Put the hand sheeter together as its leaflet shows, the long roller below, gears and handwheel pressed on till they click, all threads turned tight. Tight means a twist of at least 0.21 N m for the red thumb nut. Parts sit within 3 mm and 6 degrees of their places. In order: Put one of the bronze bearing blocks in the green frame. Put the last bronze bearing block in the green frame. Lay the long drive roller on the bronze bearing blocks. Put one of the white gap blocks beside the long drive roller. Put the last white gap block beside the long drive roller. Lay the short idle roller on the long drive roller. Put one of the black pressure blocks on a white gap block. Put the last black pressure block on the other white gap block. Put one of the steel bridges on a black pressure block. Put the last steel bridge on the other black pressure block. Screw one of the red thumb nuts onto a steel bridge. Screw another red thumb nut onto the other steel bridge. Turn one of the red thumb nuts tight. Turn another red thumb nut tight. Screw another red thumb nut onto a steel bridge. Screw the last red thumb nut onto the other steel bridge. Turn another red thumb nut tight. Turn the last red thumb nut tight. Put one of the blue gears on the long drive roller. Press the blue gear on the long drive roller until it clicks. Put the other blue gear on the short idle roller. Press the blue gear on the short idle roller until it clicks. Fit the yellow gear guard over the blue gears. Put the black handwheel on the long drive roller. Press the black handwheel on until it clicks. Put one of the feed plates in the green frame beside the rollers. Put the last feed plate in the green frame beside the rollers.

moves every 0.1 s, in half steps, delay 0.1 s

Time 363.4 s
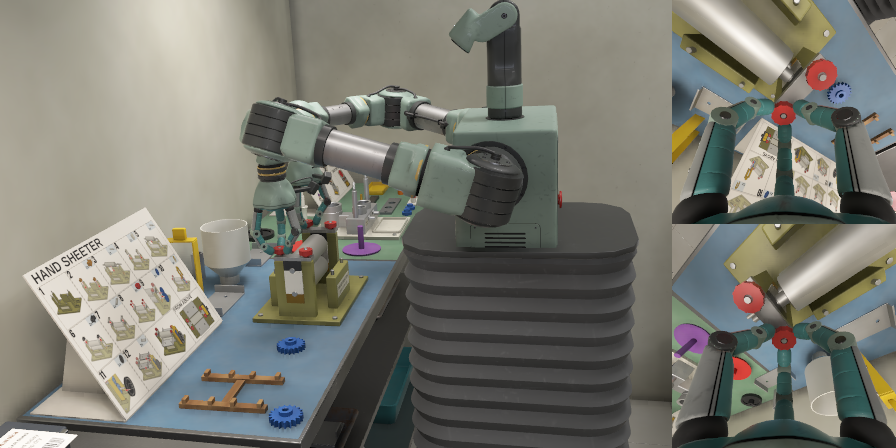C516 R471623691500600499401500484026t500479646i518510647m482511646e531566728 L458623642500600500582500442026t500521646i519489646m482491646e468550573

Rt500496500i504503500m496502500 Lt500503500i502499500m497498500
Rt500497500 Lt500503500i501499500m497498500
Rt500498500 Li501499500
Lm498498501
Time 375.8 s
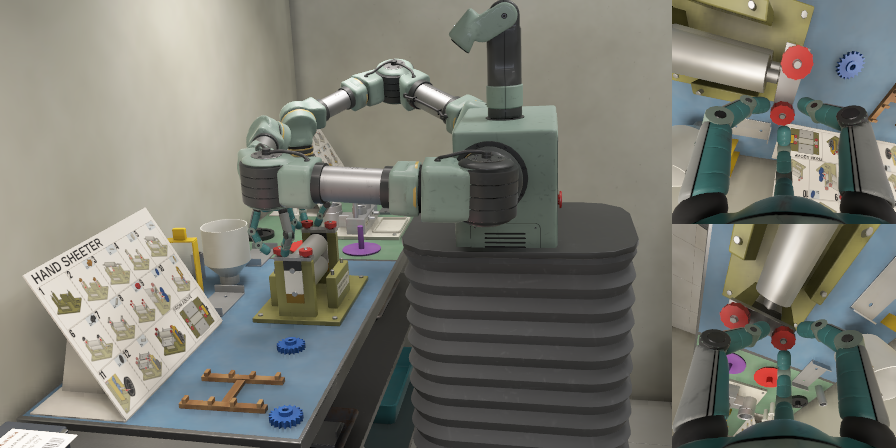C516 R471624690500600500404500529037t500473646i522513646m477513646e531549724 L458624642500600500548500412037t500526646i523486647m477487646e464570571

hold
Rt500507500i494497500m507496500 L503498497t500492500i493504500m506504500
R503496499t500501500i499500500m502499500 Lt500498500i497502499m502501500
Rt500505499i493496498m507496498 L503498499t500494498i492505497m508504497
R503496499502508501500t500504500i497498500m504497500 L503498499500508500500t500495500i496503500m504502500
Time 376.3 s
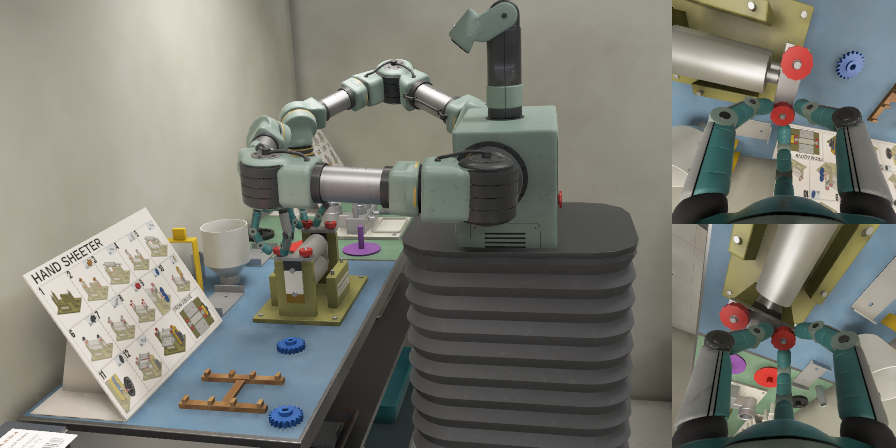C516 R471624691500600500404500529030t500477646i520512646m481511646e531549724 L458624642500600500547500412029t500522646i519489646m480489646e464570571

R502496496502546501500t500503501m503498501 L503498499500546500500t500496501i501499501
R502496496500590500500t500498501i501501501m499501501 L502496496499590502500t500501501i499500500m499500501
R502498496500618500500t500503498i494498497m505497497 L502498496499618502500t500497497i493505496m506503496
R503498499500628500500t500508496i489495495m511492493e494510500 L502498496500628500500t500492495i487508493m512505493
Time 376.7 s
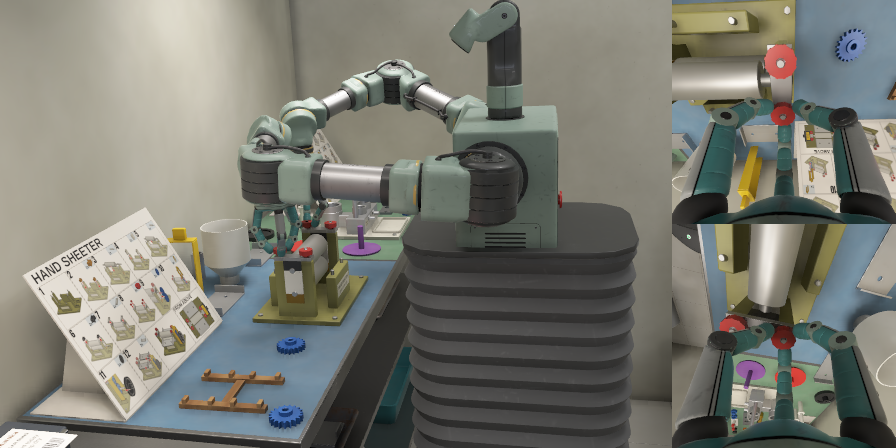C516 R471624691500600500421500561027t500478647i518510646m483511647e531549724 L458624642500600500513500401026t500520647i519488647m482490647e464568572

R503498497500630500500t500512494i485492492m515490491 L503498497500628500500t500489495i485511492m516507492
R503496497500630500500t500511495i487493493 L503496497500630500500m515506493
R502496494502628501500m513491493 L504496495500630500500m514505493
R502496496502628501500 L504496495500630500500i487510493m515504493
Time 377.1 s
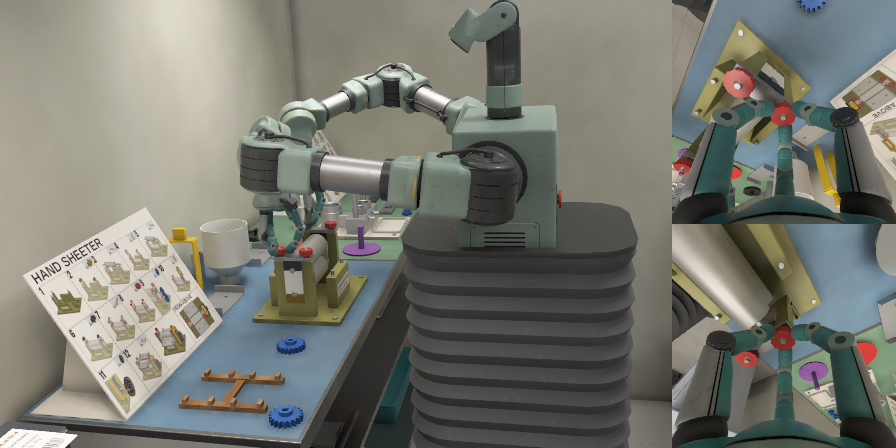C516 R471624691501600500491500600022t500480645i516509645m485511645e531551725 L458624642500600500436500423022t500519645i517489646m483492645e465564572

R502496496501630503500 L504496495500628500500
R502496496499630502500m513490493 L504496495500630500500
R502496496499630502500 L502496494500630500500
R502496496500630500500e494512500 L502496494500630500500
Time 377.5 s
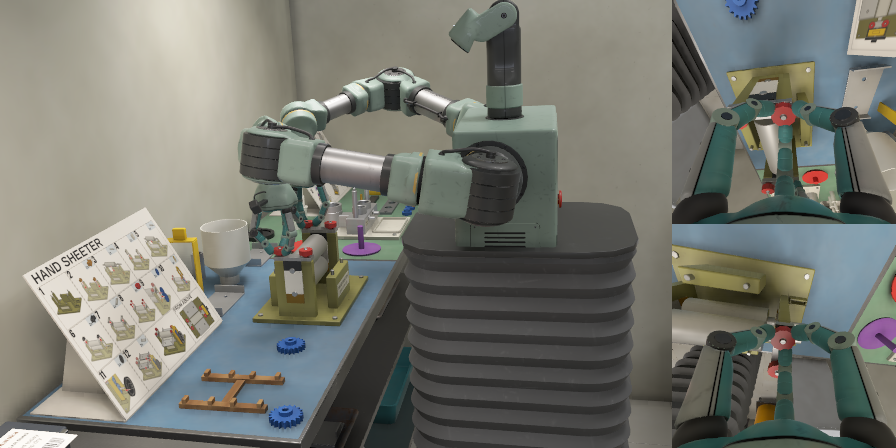C516 R471624691500600500568500574022t500480645i516509645m485511646e532553725 L458624642500600500400500496023t500519646i517489646m483492645e465560572

R502496496502630501500 L502496494500628500500
R500496496502630501500 L502496494500628500500
R499496497502630501500 L502496494500630500500t500490495i488510494m516503493e503496503
R501496498500630500500 L502496494500630500500
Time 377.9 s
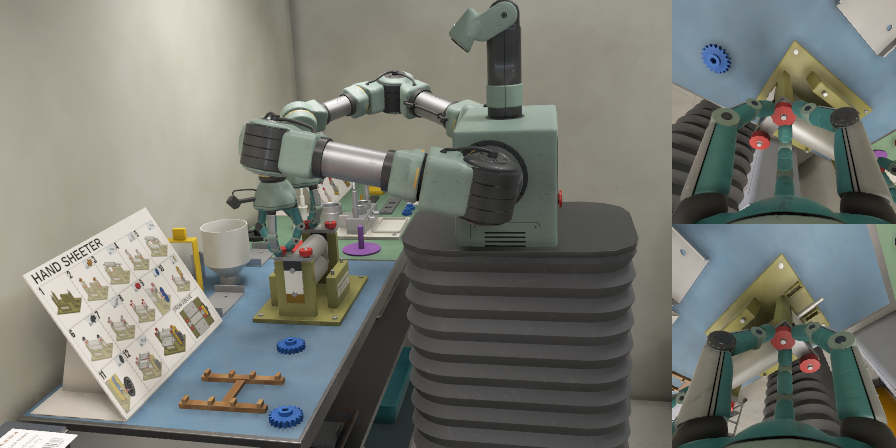C516 R471624691500600500600500499022t500480645i516509645m485511646e531556726 L458624642500600500430500571023t500519646i517489646m483492645e466556572

R501496498500630500500 L500496494500630500500
R501496498500630500500 L500496496500628500500
R501496498502630501500 L500496496502628501500
R501496498502630501500e497512501 L500496496502630501500
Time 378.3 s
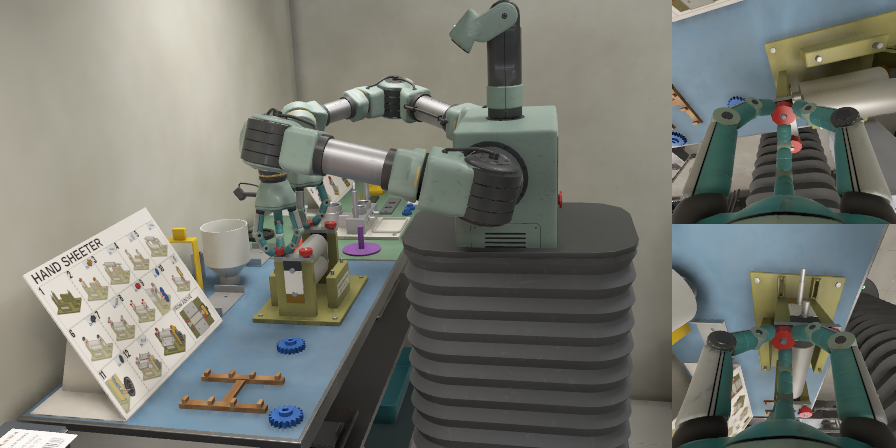C516 R471624690500600500567500426022t500480645i516509645m485511646e531559727 L458624642500600500505500600023t500519646i518490646m484491645e467555573

R501496498502628501500 L500496496500630500500
R501496498500628500500 L500496496499630502500
R500496500499630502500m512489493 L499496497500628500500t500489495i486508493m513505494
R503496499499630502500 L499496497500630500500
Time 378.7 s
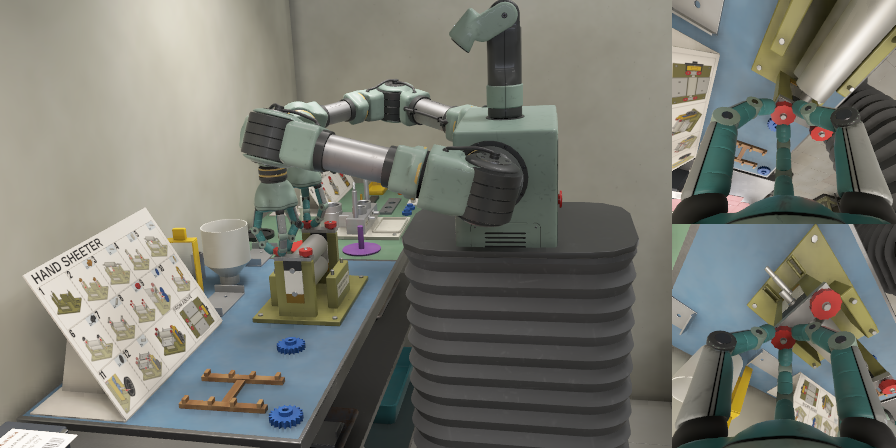C516 R471624690500600500491500400022t500480645i516509645m485511646e531561727 L458624642500600500577500563022t500519646i518491646m485490645e467553573

R503496499502630501500 L499496497500630500500
R503496499500630500500 L501496498502630501500
R503496499500630500500 L501496498502630501500
R503496499500622500500 L501496498500622500500
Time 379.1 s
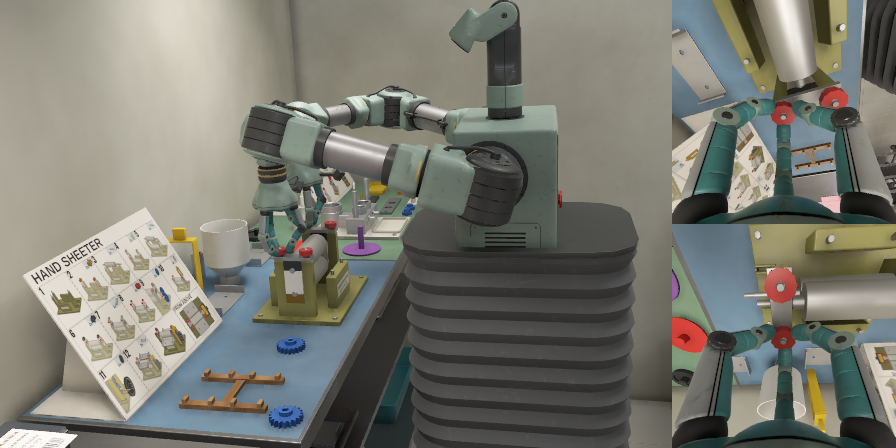C516 R471624690500600500420500440022t500480645i516509645m485511646e531566728 L458624642500600500599500485022t500519646i518490646m485491645e468551573

R503496499500584500500 L503496499499584502500
hold
L503496497i486507493m513506493
R503496497
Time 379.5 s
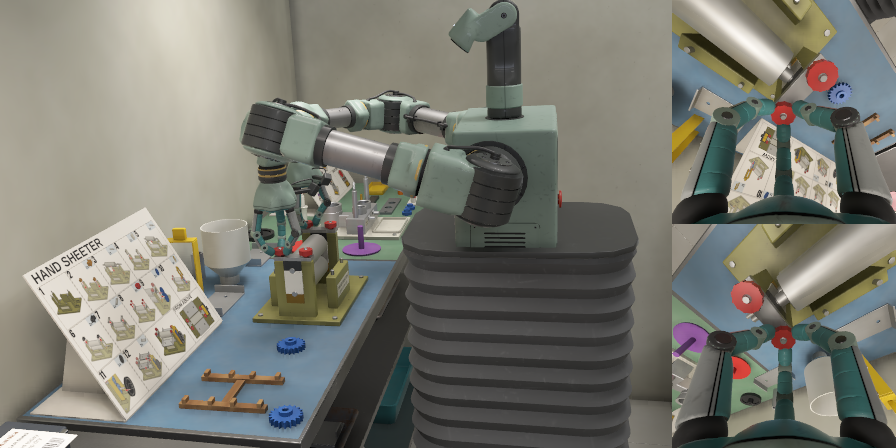C516 R471624691500600500401500484022t500480645i517509645m485510646e531569728 L458624642500600500581500442022t500519645i518490646m485491645e468550573

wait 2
Ri486494493
hold
L503496499
hold
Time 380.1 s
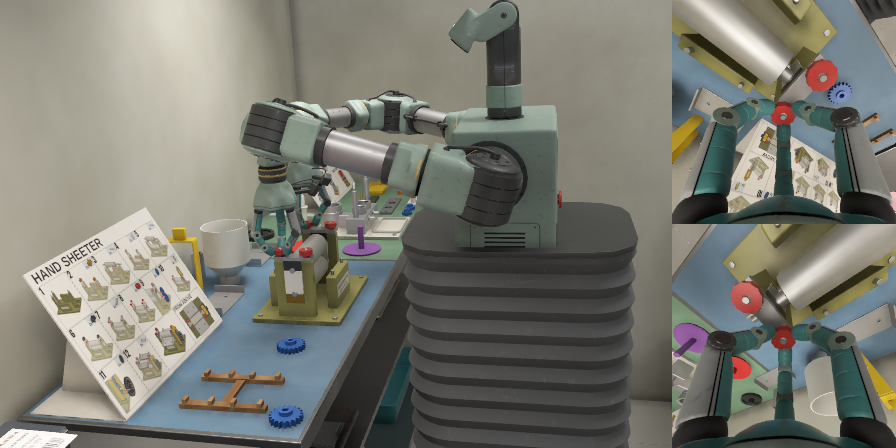C516 R471624691500600500401500484022t500480645i516509645m485510646e531569728 L458624642500600500582500442022t500519645i518490646m485491645e468550573

hold
Rt500505498i493497497m506494497 Lt500495498i493504497m507504497
Rt500499500i500499500m501500500 Lt500499500i500500501m501500500
Rt500498500i501501500m499501500 Lt500501500i501499500m499499500
Rt500497500i502501500m498501500 Lt500503500i502499500m498498500
Rt500497500i502502500m497501500 Lt500504499i503498499m497498499
Rt500499500 L503496497
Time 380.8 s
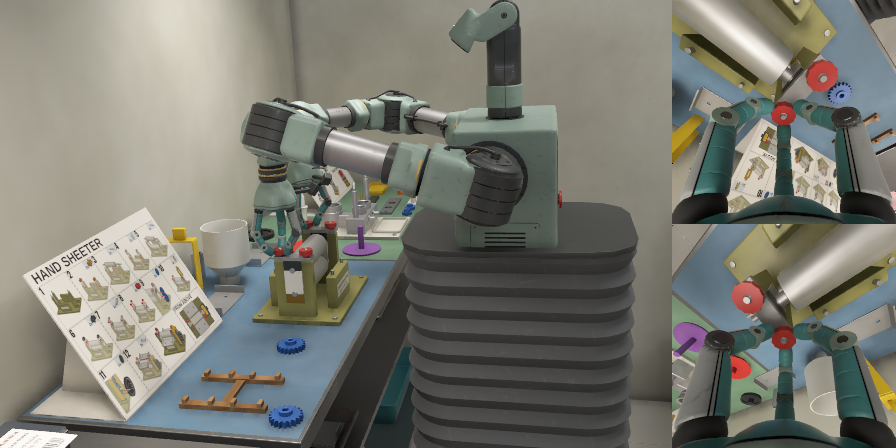C516 R471624691500600500401500483027t500478645i518510646m483512646e531569728 L458624642500600500581500442027t500521646i519489647m482490646e468550574

Lt500501500
Rt500499500i501500500m497501500 Lt500501501m498499501
Ri502501501m497501500 L502498496t500502501i501499500m498499501
Rt500498501i502501501m497500500 Lm498499501
R501498498500476500500t500498501i502501501m498500500 L502498496500476500500m498499501
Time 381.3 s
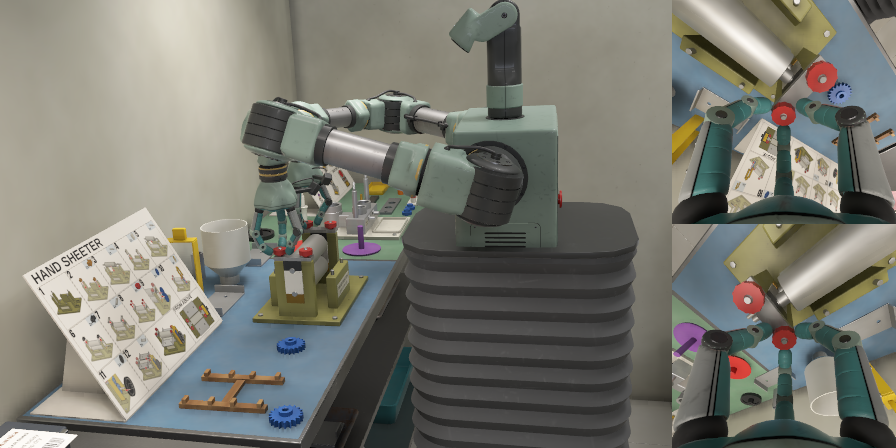C516 R471624691500600500401500483032t500476646i520512646m480513646e531569728 L458624642500600500581500442033t500525646i522488646m479488646e468550573

R501498498500432500500i502501500 L502498496501432498500
R502496496500394500500m499500500 L502498496501394498500
R503496497500378500500e496472494 L502498496500378500500
R503496497500374500500 L503498497500374500500
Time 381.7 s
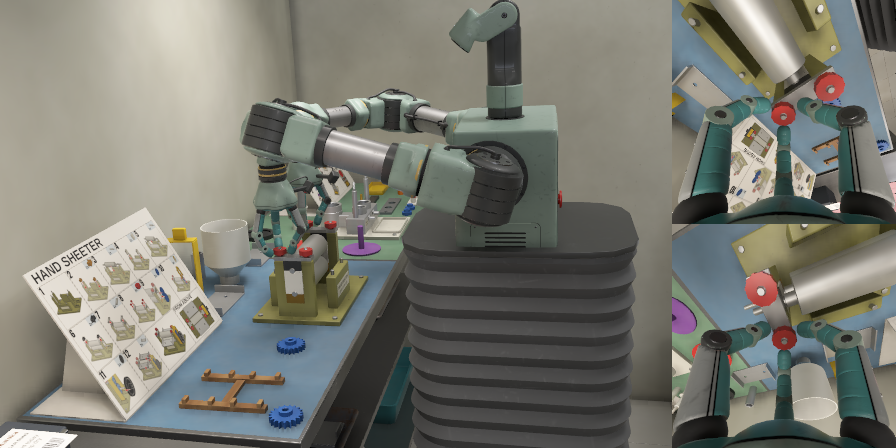C516 R471624691500600500413500450036t500474646i522513646m478513646e531567728 L458624642500600500597500474036t500526646i523487646m478487647e468550573

R503496497500372500500 L503498497500372500500e496518500
R502496496502372501500 L503498497500372500500
R502496496502372501500 L501498498500372500500
R501498498500372500500 L501496498500372500500
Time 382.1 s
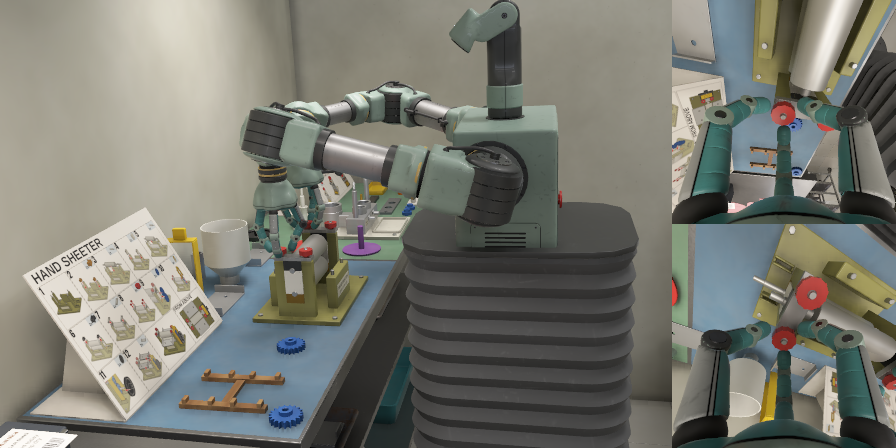C516 R471624691500600500477500403036t500474646i523513646m477513646e531562727 L458624642500600500585500553036t500526646i523487646m478487647e467552573

R503498499501372498500 L502496496502372501500
R503496499500374500500 L503498497500372500500
R502496496500374500500 L502498496500372500500
R502496496500372500500 L503498497500372500500
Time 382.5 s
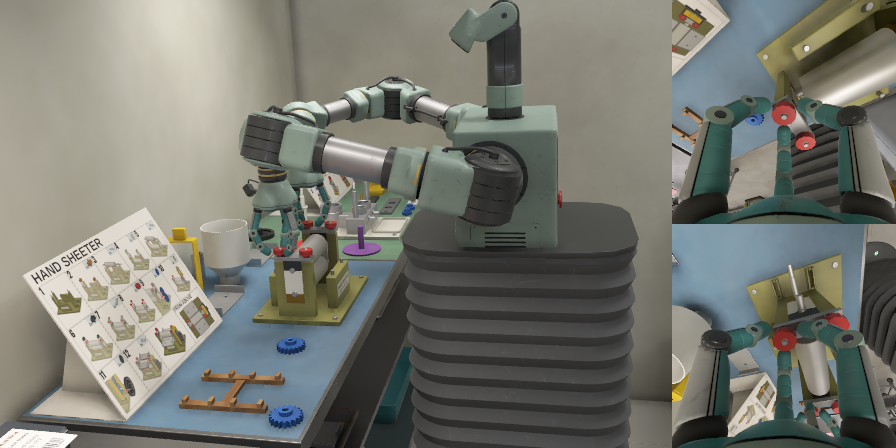C516 R471624691500600500556500417036t500474646i523513646m477513646e531559727 L458624642500600500519500598036t500526646i523487646m478487647e467554572

R502498496500372500500 L502498496500372500500
R503496499500372500500 L502498496500372500500
R503496499500372500500 L502496496500372500500e496522500
R502496496500372500500 L503496497500374500500
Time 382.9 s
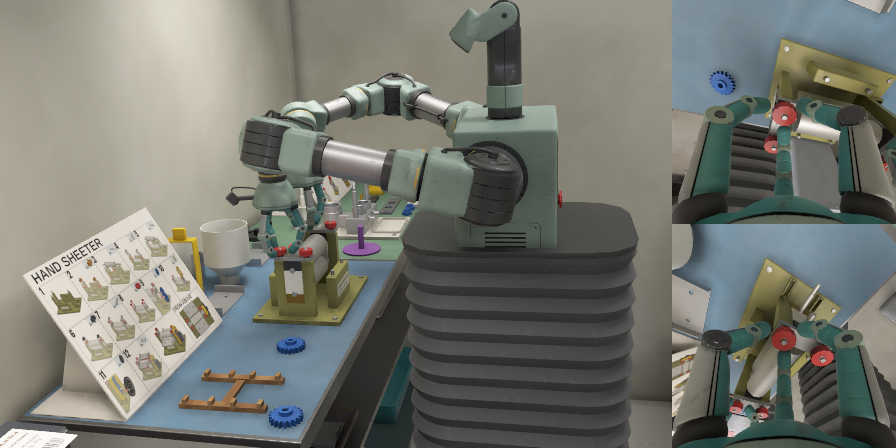C516 R471624691500600500599500484036t500474646i523513646m477513646e531557726 L458624642500600500441500581036t500526646i523487646m478487647e466556572

R502498496500372500500 L503498497500374500500
R502498496500372500500 L503498499500372500500
R503496499500372500500 L501498498500372500500
R503496499500372500500 L503498499500372500500
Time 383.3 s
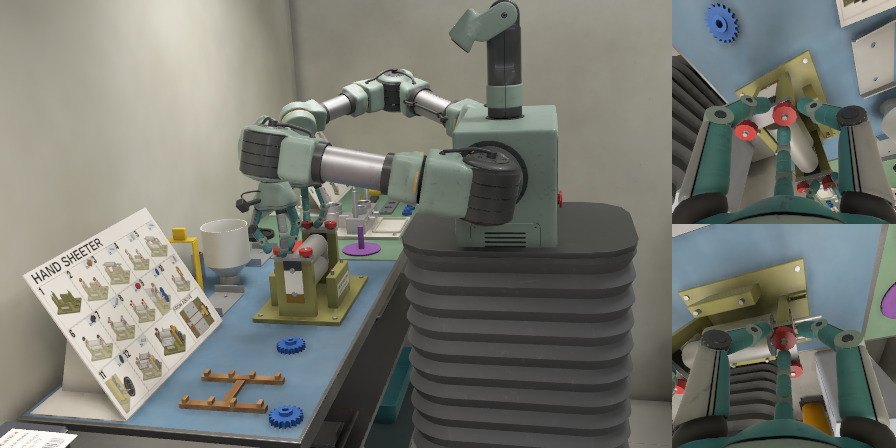C516 R471624691500600500579500562036t500474646i523513646m477513646e531554726 L458624642500600500401500512036t500526646i523487646m478487647e465559572

R503496497500374500500 L502498496500372500500
R502496496500374500500 L502498496500372500500
R502498496500372500500 L502498496500372500500
R502498496500372500500 L503496497500372500500
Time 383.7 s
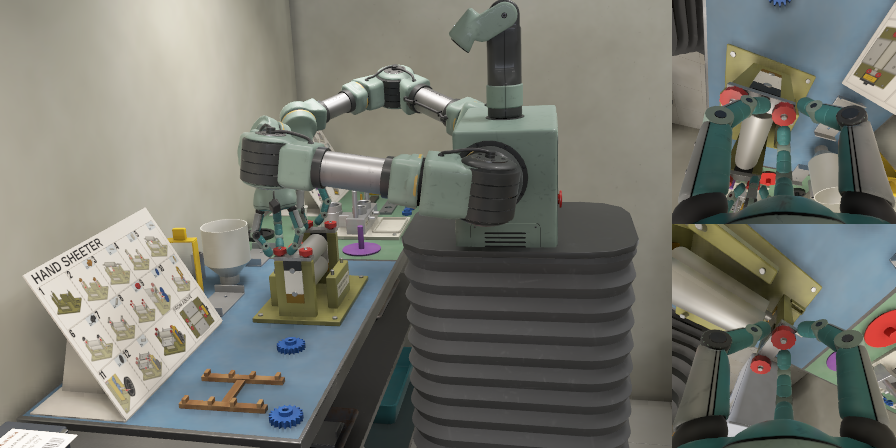C516 R471624691500600500509500600036t500474646i523513646m477513646e531552725 L458624642500600500424500436036t500526646i523487646m478487647e465562572

R503498499500372500500e495486491 L503498497500372500500
R501496498500372500500 L503498497500374500500
R502496496500372500500 L502498496500374500500
R502496496500398500500 L501498498502398501500e498528504
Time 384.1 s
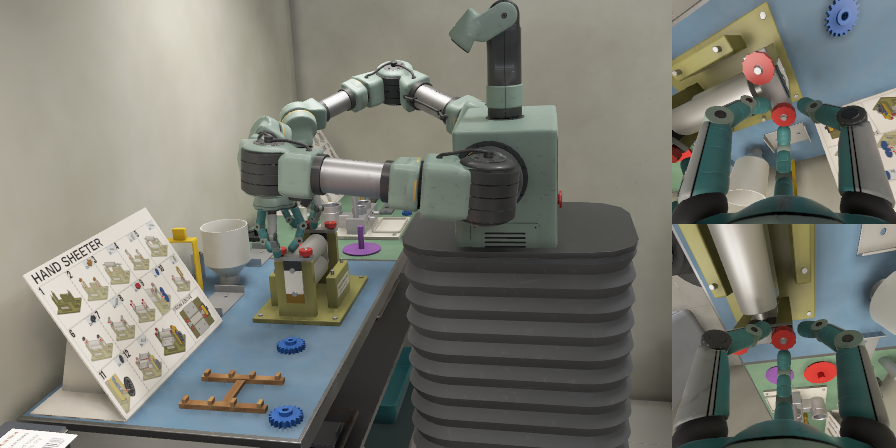C516 R471624691500600500433500574036t500474646i523513646m477513646e531549724 L458624642500600500495500400036t500526646i523487646m478487647e465566572

R503496497500440500500 L501498498502440501500
hold
L503496497500496500500
hold
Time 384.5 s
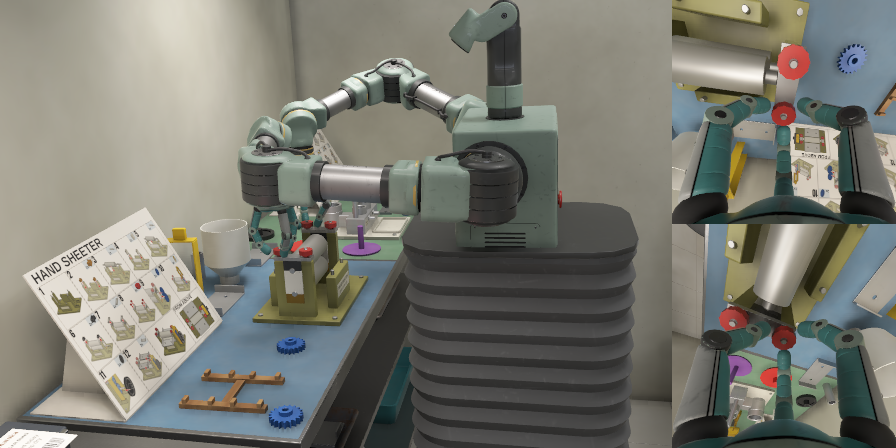C516 R471624691500600500407500536036t500474646i523513646m477513646e531548724 L458624642500600500540500409036t500526646i523487646m478487647e464569572

hold
R501498498t500505500i493496500m504498500 L502498496t500492500i493504500m504503500
Ri491495500 Lt500491500i492505500
Rt500505500i496498500m504498500 Lt500496500i496502500m504503500
R502498496500508500500t500505500i499499500m504497500 L502498496500506500500i500499500m505502500
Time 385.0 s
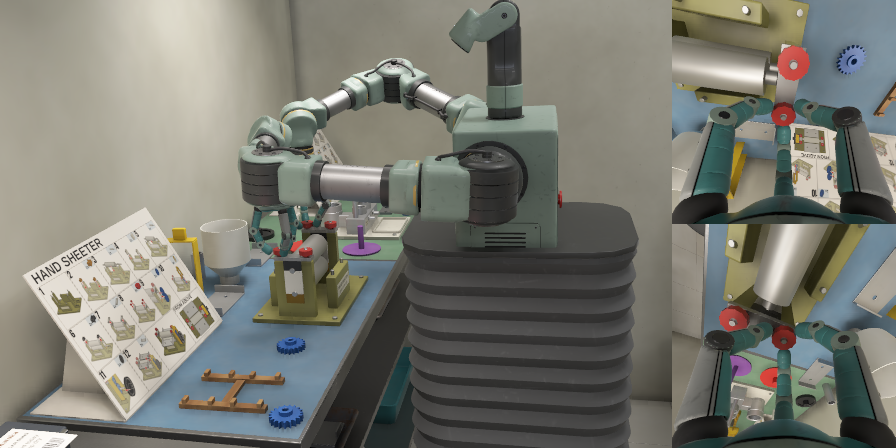C516 R471624691500600500407500536029t500478647i518511647m480512647e531548724 L458624642500600500540500408027t500520646i518489647m480489647e464569572

R502498496500542500500t500501500i501500500m504497500 L502498496500542500500m505502500
R501498498500582500500i499499500m502499500 L502498496500580500500t500495498i493504497m506503497
R501498498500608500500t500505498i493496497m505497497 L502498496500608500500t500491497i489507495m509505495
R502498496500616500500t500509496i489494495m508495495 L503498497500616500500t500493498i491506496m507503496
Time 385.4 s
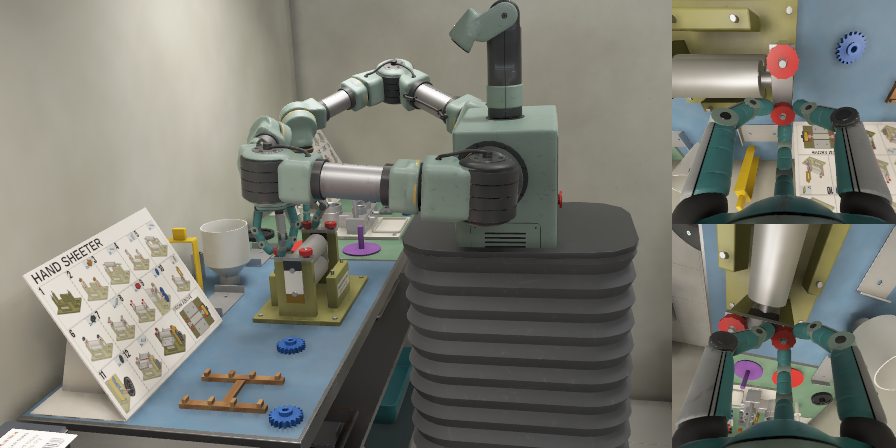C516 R471624691500600500418500557026t500479647i518510647m483511647e531549724 L458624642500600500518500402025t500520646i518488647m482491647e464568572

R502496496502616501500i491496496m506495496 L503496497500618500500t500494498i491507496m510503496
R502496496502616501500t500509496i491495496m507494496 L503496497500616500500t500493497i489508495m512504495
R503496497502616501500t500510496i490494495m509493495 L503496497500616500500t500492496m513504494
R501496498500618500500t500511496i488492494m511492494 L503498497500616500500t500490496i488509494m515505493
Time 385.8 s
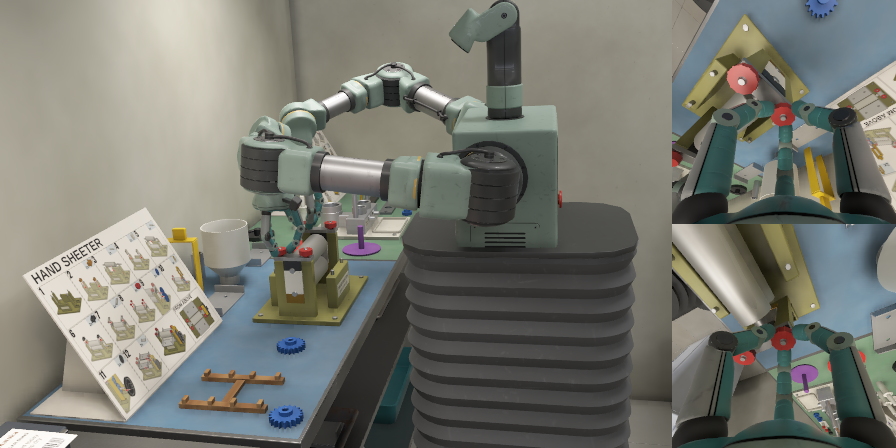C516 R471624691500600500478500598023t500480646i516510646m483510646e531551724 L458624642500600500446500416023t500518646i516489646m481492646e465563572

R501496498500618500500t500512495i487491493m513491493 L503498497500618500500t500489495i487510493m516505492
R502496496500618500500t500513494i486490492m515490492 L503496497500618500500t500491496i489509494m515504493
R502496496502616501500 L503496497500618500500t500489495i487510493m516505493
R502496496502610501500e496504498 L504496495500610500500t500488495i486511492m518506492
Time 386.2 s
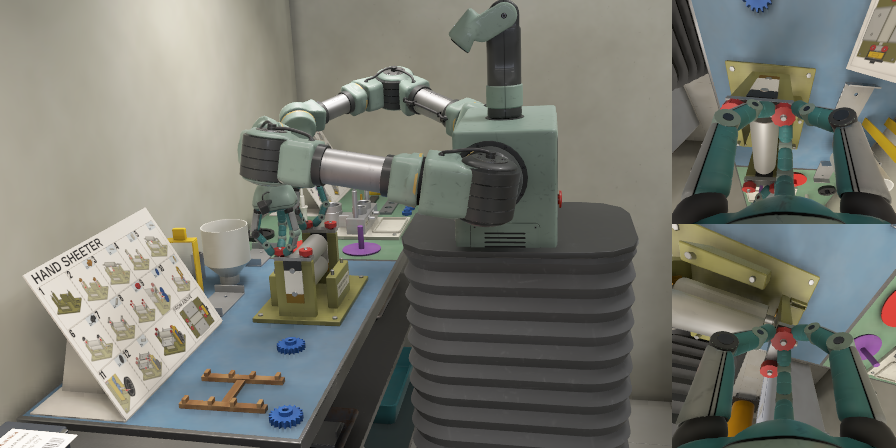C516 R471624691501600500551500586022t500481646i516509646m483510646e531553725 L458624642500600500403500475022t500518646i516489646m482492646e465560572

R502496496502576501500m514490492 L504496495500576500500t500487494
Lm517505492
hold
hold
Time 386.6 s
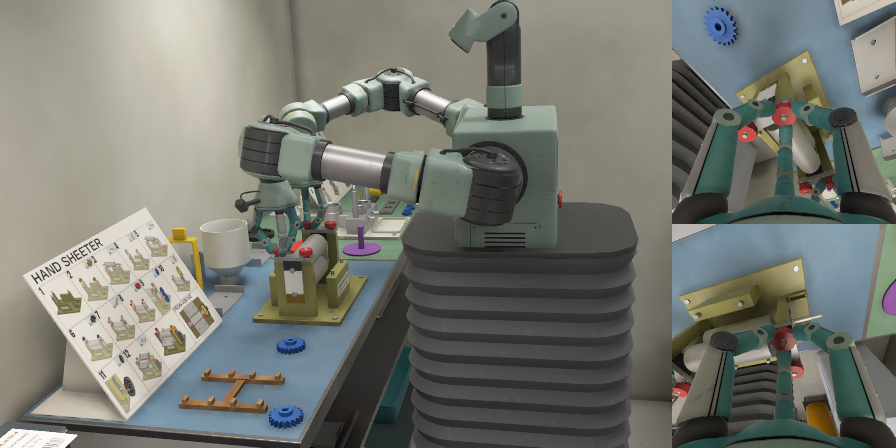C516 R471624691500600500587499549022t500481646i516509646m483510646e531554725 L458624642500600500404500527022t500518646i516489646m482492646e466558572

hold
R501496498499518502500t500518491i479486487m521486487 L502496494501518498500t500481490i479514486m524509486
R501496498499538502500t500520489i477485484m523484484 L502496494501536498500t500479489i477516484m526510484
R502496496500550500500i477484484m524484484 L502496494500548500500m527510484
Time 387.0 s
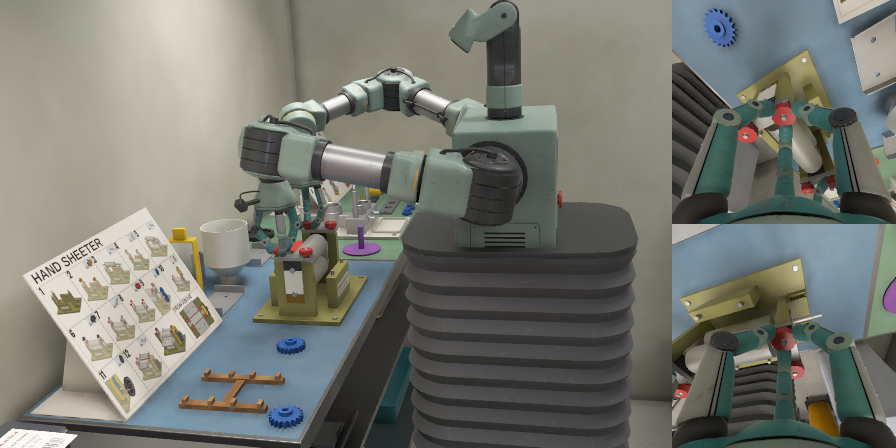C516 R471624691500600500588500547022t500481646i516509646m484510646e531554725 L458624642500600500405500530022t500518646i515489646m482492646e466558572

R502496496500552500500 L504496495500550500500i477516484
R502494496500552500500 L504496495500550500500
R501494498502552501500i476486484m522483485 L502496494500550500500
R501494498502552501500 L502496494500550500500
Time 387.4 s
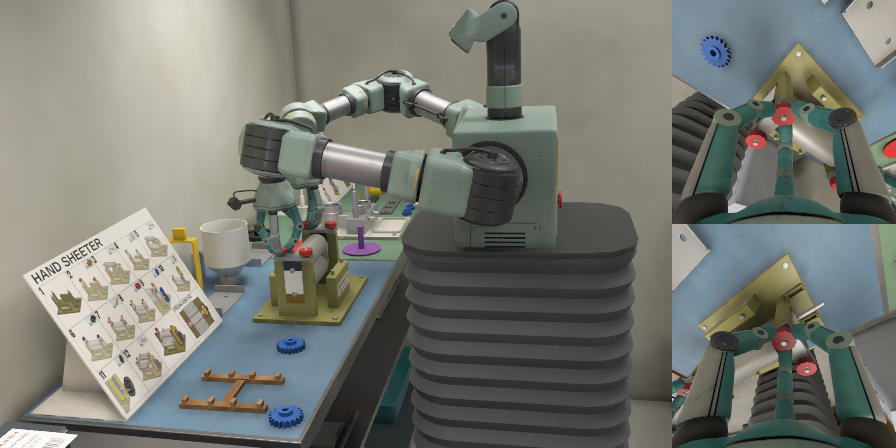C516 R471624691500600500599500516021t500481646i517508646m485511646e531555726 L458624642500600500419500559021t500518646i515490646m482492646e466557572

R501496498502552501500 L502496494500550500500
R501496498500552500500i475487484m521482485 L502496494500550500500
R501494498500552500500 L502496494500552500500
R501494498500552500500i474489484m520479484 L502496494500552500500
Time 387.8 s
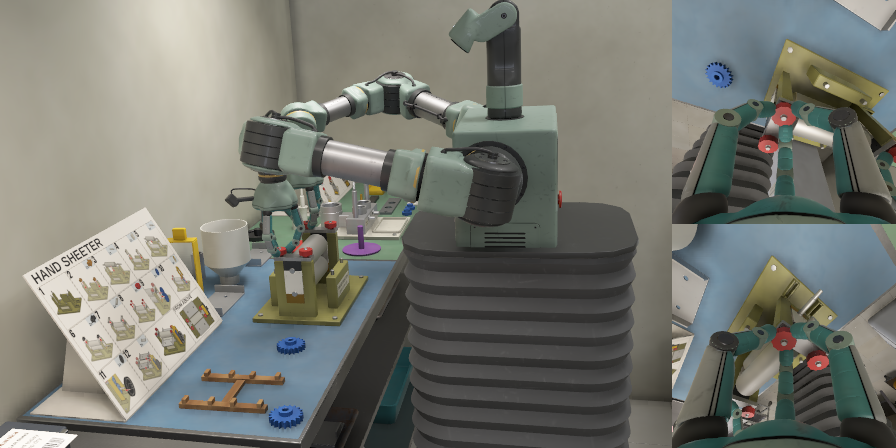C516 R471625691500600500599500484021t500482646i517506646m486512646e531556726 L458624642500600500442500582021t500518646i515490646m482492646e466556572

R502494496502552501500 L502496494500550500500
R502494496502552501500i473492484m518475484 L502496494500550500500
R502494496500550500500 L502496494500548500500
R502494496500540500500i472494485m517474484 L502496494500538500500
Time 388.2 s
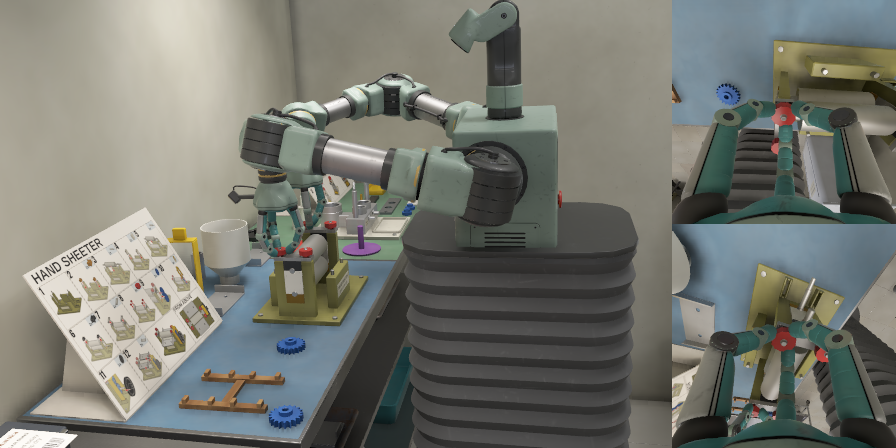C516 R471624691500600500588500453021t500482646i517505646m487514645e531557726 L458624642500600500472500596021t500518646i515490646m483492646e467555573

R501494498500530500500 L502496494500526500500
R500494496502522501500 L502496494500520500500
R500496496502520501500 L502496494500518500500t499479488i477517484m526509485
R500496496499518502500i473494484m518474483 L502496494500516500500
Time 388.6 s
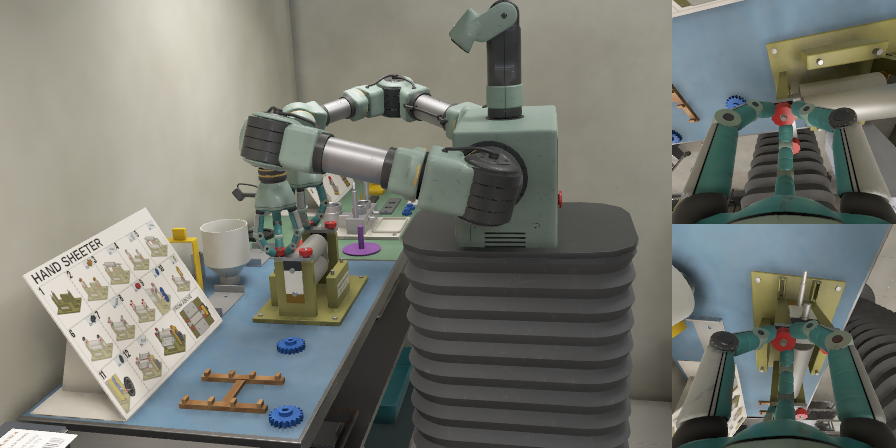C516 R471624691501600500576500435021t500482646i517506646m485513646e531558726 L458624642500600500492500600021t500518646i515489646m482493646e467554573

R499494497499518502500 L502496494500516500500
R499494497500518500500i472495485m517473483 L503496493500516500500
R500494496502518501500 L503496493500516500500
R500494496502518501500 L503496493500516500500t499479489i478519484m527507485
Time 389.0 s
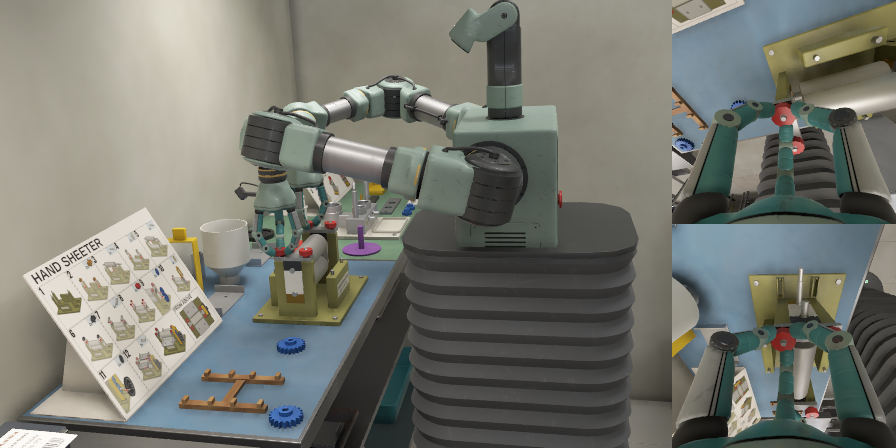C516 R471625691500600500569500427021t500482646i516506646m485513646e531559727 L458624643500600500503500600021t500517646i515489646m482493646e467554573

R500494496499518502500 L502496494500516500500
R499494497500518500500i473495485m518473483 L503496493500518500500t499479489
R499494497500518500500 L503496493500518500500t499479489
R499496497502518501500 L503496493500516500500t499479489
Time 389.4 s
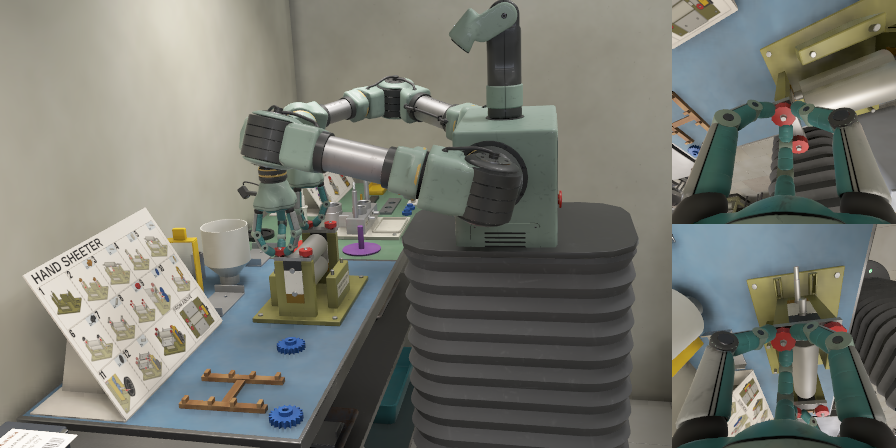C516 R471624691500600500560500420021t500482646i516508646m484512646e531559727 L458624643500600500514500599021t500517646i515489646m482493646e467553573

R499496497501518503500t500520489m517472482 L502496494500516500500t499479488
R499494497502518501500 L502496494500516500500t499479488m527506485
R499494497500518500500 L502496494500518500500t499479488
R497496497500518500500i475494486 L502496494500518500500t499479488
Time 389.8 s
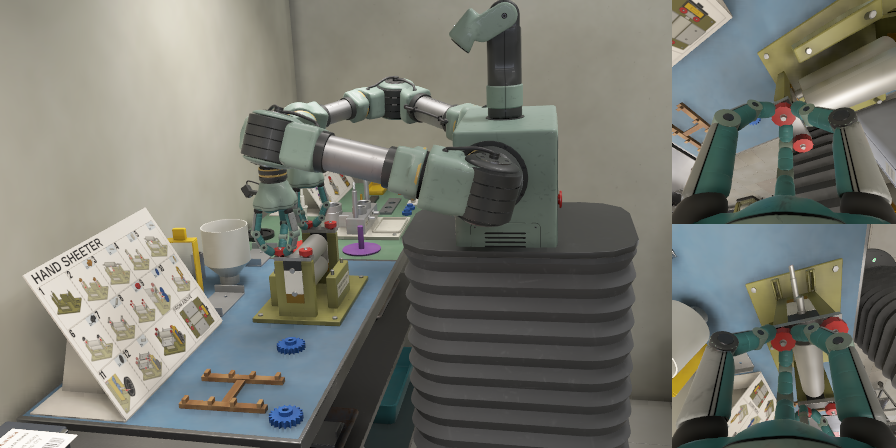C516 R471624691500600500551500414021t500482646i515509646m484512646e531559727 L458624642500600500525500597021t500518646i515489646m482493646e467553573

R497496497499518502500 L501496492500518500500t499479488i478520483
R499496497502518501500 L501496492500516500500t499479488
R499494497502518501500t500520490i476489485m522483484 L501496492500516500500t499479488
R501494492500518500500t500517491i475484483m519500493 L503496493500516500500t498479489i478520484
